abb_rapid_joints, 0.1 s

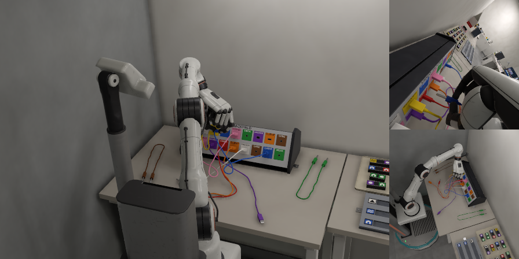R joints -23 35 62 -83 141 52, 607 127 162, -27 3 -96, -3 -100 -2, 0, tips 24 51 154, 26 80 157, 9 65 87, -14 62 78, -32 60 71. Torso joints 363. Base. Camera -1007 -510 1178, 79 36 -50, 38 -92 -7
MoveAbsJ [-22.9,35.5,62.1,-82.7,141.0,51.7], vmax, fine, tool0;
g_MoveTo 0.0;
Set_thumb [24.4,51.2,153.9];
Set_index [25.9,79.7,156.5];
Set_middle [9.4,64.6,86.7];
Set_ring [-14.2,62.0,77.7];
Set_little [-32.0,60.1,70.5];
Set_torso [362.8];
Set_base [0.0,0.0,0.0];

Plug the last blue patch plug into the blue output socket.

MoveAbsJ [-22.8,35.4,62.2,-82.6,140.9,51.8], vmax, fine, tool0;
Set_thumb [26.8,62.7,149.3];
Set_index [27.9,68.3,150.3];
Set_middle [9.4,64.5,88.7];
Set_ring [-14.2,62.0,78.7];
Set_little [-31.0,59.6,71.4];
Set_base [0.0,-0.1,0.0];
